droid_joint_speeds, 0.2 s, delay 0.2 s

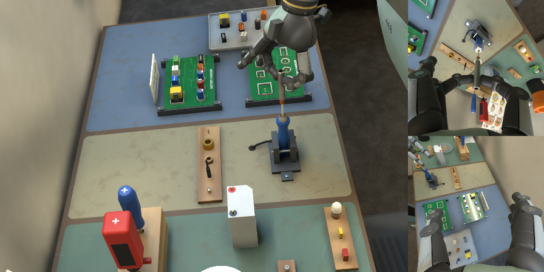R joints 20 99 5 104 -70 47 139, 476 -393 1139, 36 65 -67, 93 -33 17, 126, tips 0 -75 145, 23 74 147, 0 74 147, -23 74 147. L joints 143 1 -99 127 -66 29 158, 341 -22 1033, 26 12 -96, -53 85 -4, 7, tips 0 15 129, 23 -78 145, 0 -10 130, -23 -83 143. Torso joints 658. Camera 454 727 1692, 4 -70 -72, -99 8 -13

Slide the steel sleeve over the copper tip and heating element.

[0.00, 0.01, 0.01, 0.00, 0.00, 0.01, 0.00, 0.00, 0.000, 0.000, 0.000, 0.000, 0.000, 0.000, 0.000, 0.000, 0.000, 0.000, 0.000, 0.000, 0.02, -0.03, -0.07, 0.02, 0.08, -0.04, 0.04, 1.00, 0.000, 0.000, 0.000, 0.000, 0.000, 0.000, 0.000, 0.000, 0.000, 0.000, 0.000, 0.000, -0.004]
